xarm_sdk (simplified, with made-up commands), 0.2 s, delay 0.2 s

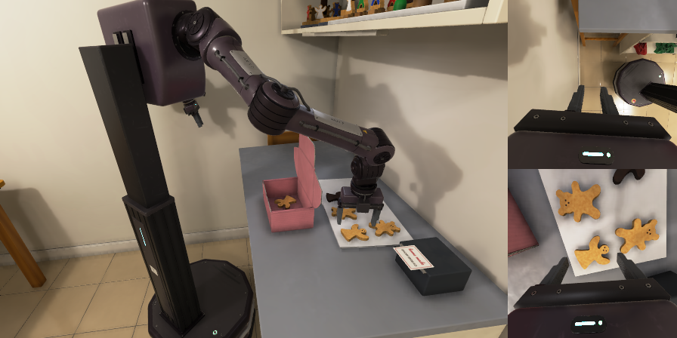R 240 -614 65, 11 6 -99, 50 -86 0, 92. L 428 336 186, 19 -22 -96, -76 -65 0, 30. Base. Camera -454 -804 607, 67 58 -46, 63 -77 -6
right.set_servo_cartesian([240.0, -614.2, 64.5, -179.9, -7.2, 30.2])
right.set_gripper_position(715)
left.set_servo_cartesian([427.8, 335.7, 185.6, -179.9, -17.2, -49.8])
left.set_gripper_position(231)
base.move(0.0, 0.0, 0.0)

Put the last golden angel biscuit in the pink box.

right.set_servo_cartesian([237.6, -612.2, 42.4, -179.9, -7.2, 30.7])
left.set_servo_cartesian([427.7, 335.8, 185.6, -180.0, -17.3, -49.8])
base.move(0.0, 0.1, 0.0)
